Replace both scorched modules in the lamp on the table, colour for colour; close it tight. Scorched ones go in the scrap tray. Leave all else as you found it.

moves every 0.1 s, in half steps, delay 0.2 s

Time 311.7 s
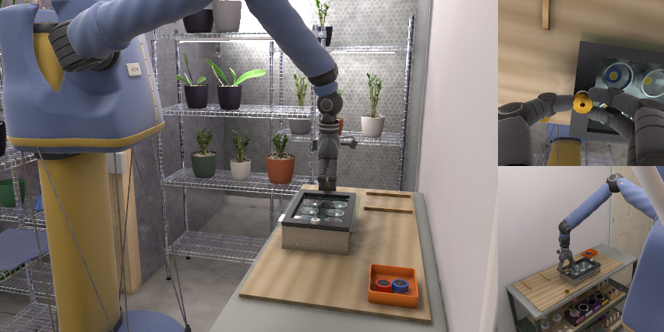C514 R560607603500600500461500408018t500479658i515519659m485520659e493454544

R496498501500602500500
R494498501500600498500
R494496501500600498500
R494498501500600500500e497540478
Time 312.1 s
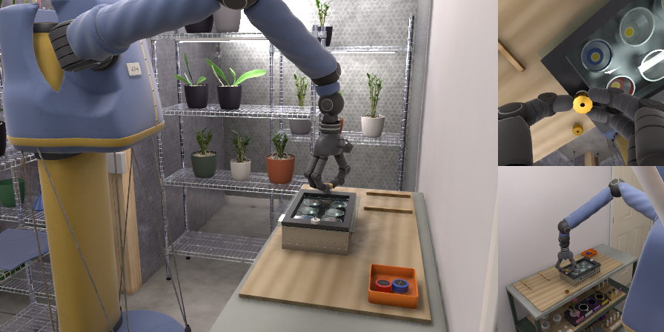C514 R560607602500600500405500470018t500479658i515519659m485520659e492463538

R495498503500600500500
R495498503500600500500
R495498503500602500500e499538486
R495498505500600498500
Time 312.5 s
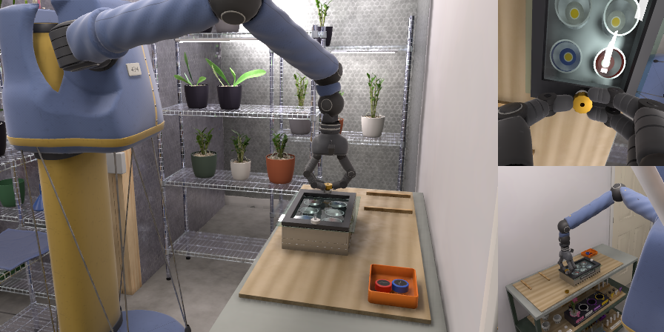C514 R560607602499600500407499536018t500479658i515518659m485520659e491471533

R495496505500596498500
R495496505500596500500
R495496505500596500500e501534494
R497498507500596500500
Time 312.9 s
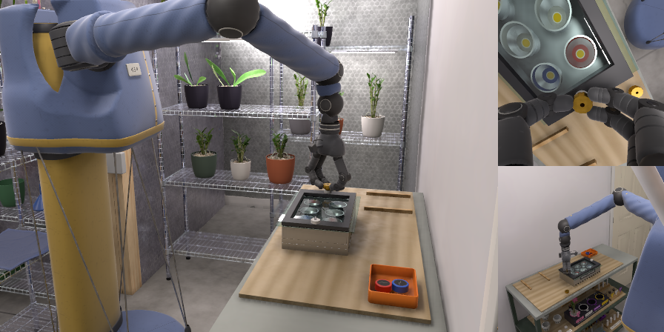C514 R559607602500600501464499593018t500479658i515518659m485520659e490478529

R497498507500596500500
R497496507500596498500e502532498
R499496506500596498500
R499496504500596500500
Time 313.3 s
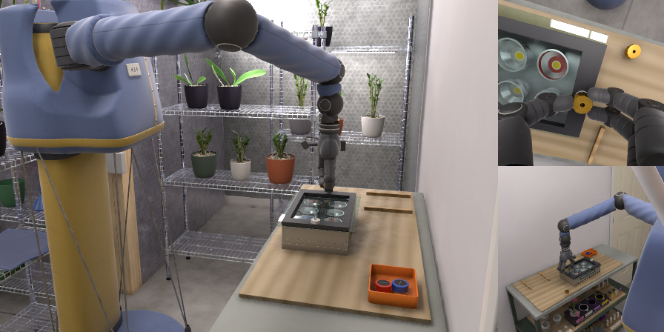C514 R559607602500600501527500596018t500479658i515518659m485520659e489484527

R499496504500596500500e499528496
R499496504500596500500
R499496504500596500500
R501496504500594500500
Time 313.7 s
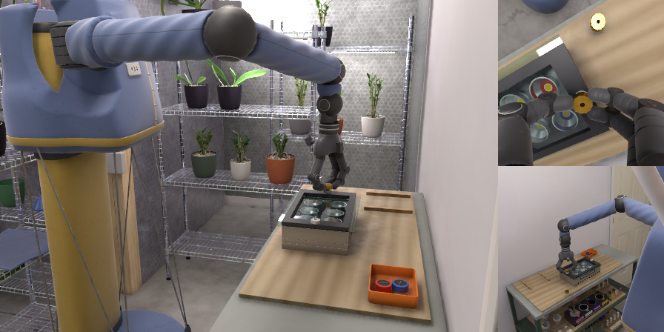C514 R559607602500600501589500545018t500479658i515519659m485520659e488490525

R501496504500566500500
R500496502498526498500e503502503
hold
R500496502500500500500
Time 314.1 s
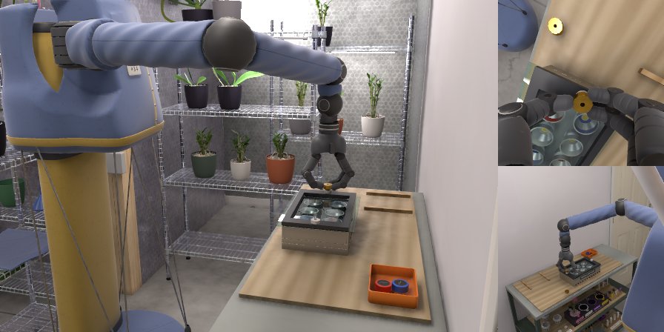C514 R559607602500600500600500508017t500479658i515518658m485520659e488494525

R500496502t500511494i500494497m500492496
R500496502500498500500t500505498i500497499m500496499e502492502
R500496502500496500500t500499500i500501500m500501500e503484503
R500498502500494500500t500498500i500502500m500502500e503486505
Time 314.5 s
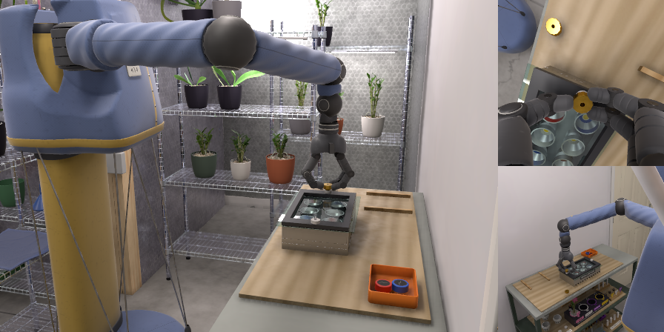C514 R559607602500600500600500508018t500479658i515518659m485520659e488493525

R498498502500494500500t500498500i500503500m500503500e501496504
R498498502500480500500t500497500i500504500m500504500
R498498502500462500500t500495500i500505500m500505500
R500494502500438500500t500496500i500505501
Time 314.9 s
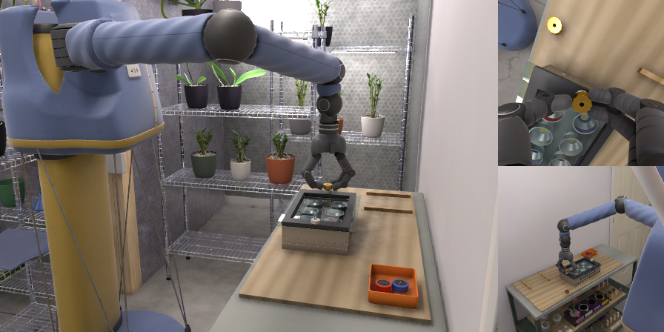C514 R559607602500600500599500516024t500475658i515522659m485523660e488491526

R497498503498416502500e506482507
R498496502500406500500
R499496504500404500500e504472507
R498500500500402500500
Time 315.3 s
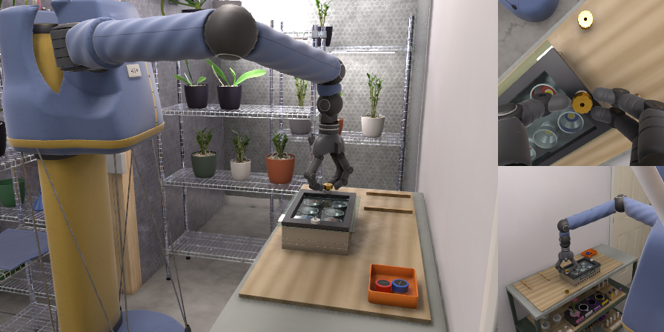C514 R559607602500600500574500567032t500471658i515526660m485527660e489486527

R500496502500402500500e505472511
R498498502498402500500
R498496502498404500500
R498496502500404500500e505470515
